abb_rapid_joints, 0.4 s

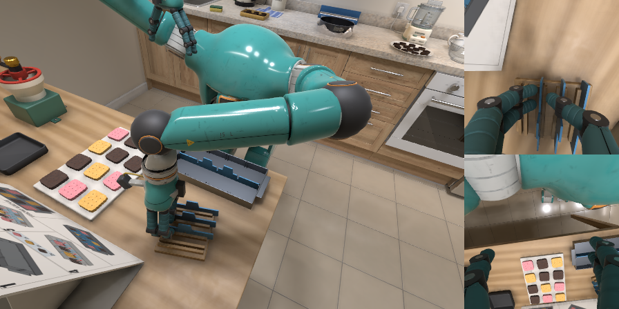R joints 155 78 -59 129 150 -104 9, 226 -158 264, 0 0 -100, 0 100 0, 126, tips 0 -75 146, 12 74 147, -12 74 147. L joints 133 54 -97 86 105 -80 80, 586 119 42, 9 5 -99, -92 -37 -10, 11, tips 0 15 145, 12 -14 146, -12 -14 146. Torso joints 365. Base. Camera 758 337 510, -65 -31 -69, -50 86 8
T_ROB_R: MoveAbsJ [155.5,78.2,-59.3,128.9,150.3,-103.9,8.8], vmax, fine, tool0;
T_ROB_R: g_MoveTo 126.1;
T_ROB_R: Set_thumb [0.0,-74.9,145.6];
T_ROB_R: Set_index [11.5,73.6,146.7];
T_ROB_R: Set_middle [-11.5,73.6,146.7];
T_ROB_L: MoveAbsJ [132.7,53.7,-96.8,86.1,104.5,-80.0,79.5], vmax, fine, tool0;
T_ROB_L: g_MoveTo 11.5;
T_ROB_L: Set_thumb [0.0,14.6,144.9];
T_ROB_L: Set_index [11.5,-13.7,146.1];
T_ROB_L: Set_middle [-11.5,-14.1,146.3];
Set_torso [364.7];
Set_base [0.0,0.0,0.0];

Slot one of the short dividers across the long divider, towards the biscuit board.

T_ROB_L: MoveAbsJ [132.7,53.8,-96.8,86.0,104.5,-80.0,79.5], vmax, fine, tool0;
T_ROB_L: g_MoveTo 3.6;
T_ROB_L: Set_thumb [0.0,10.6,144.9];
T_ROB_L: Set_index [11.5,-9.7,146.1];
T_ROB_L: Set_middle [-11.5,-10.1,146.3];
